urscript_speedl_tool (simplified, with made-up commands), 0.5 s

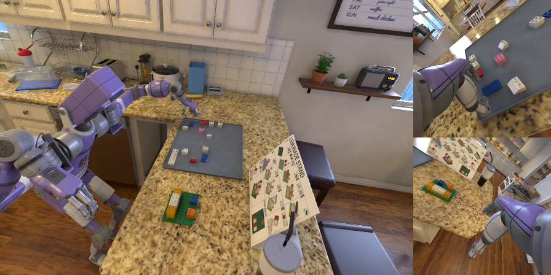R -336 537 383, 0 100 0, 96 0 -28, 96, tips 15 -12 123, 21 106 124, 4 106 125, -13 107 122. L -56 730 1242, 0 100 0, -99 0 14, 28, tips 16 -17 107, 16 -76 108, 6 -44 75, -10 -40 66. Base. Camera 782, 5 58 81, 100 -8 0

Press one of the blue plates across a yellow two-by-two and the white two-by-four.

right: speedl(in_tool([0.000, 0.000, 0.000, 0.00, 0.00, 0.00]), a=5)
right: rq_move(0)
right: set_thumb([0.000, 0.000, 0.000])
right: set_index([0.000, 0.000, 0.000])
right: set_middle([0.000, 0.000, 0.000])
right: set_ring([0.000, 0.000, 0.000])
left: speedl(in_tool([0.015, -0.027, 0.056, -0.02, 0.01, -0.02]), a=5)
left: rq_move(192)
left: set_thumb([0.000, -0.002, 0.000])
left: set_index([0.001, 0.003, -0.001])
left: set_middle([0.000, 0.000, -0.003])
left: set_ring([0.000, 0.000, 0.003])
set_base([0.000, 0.000, 0.000])
